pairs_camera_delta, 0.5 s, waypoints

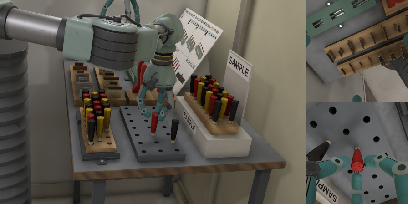R 8 31 1094, -10 91 40, -68 -35 64, 27, tips 0 -21 146, 19 11 146, -19 10 147. L -113 -296 1417, -10 91 40, 32 41 -85, 142, tips 0 82 147, 71 -41 147, -71 -41 147. Base. Camera 557, 10 -91 -40

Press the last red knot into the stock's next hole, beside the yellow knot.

R: position x=-1 y=+1 z=+0 rotation rx=+0.0 ry=+0.1 rz=-0.1 grip=-9 thumb thumb_x=+0 thumb_y=+4 thumb_z=+0 index index_x=-4 index_y=-2 index_z=+0 middle middle_x=+5 middle_y=-2 middle_z=+0 | L: position x=+0 y=+0 z=+0 | base forward=+0 left=+0 turn_left=+0.0
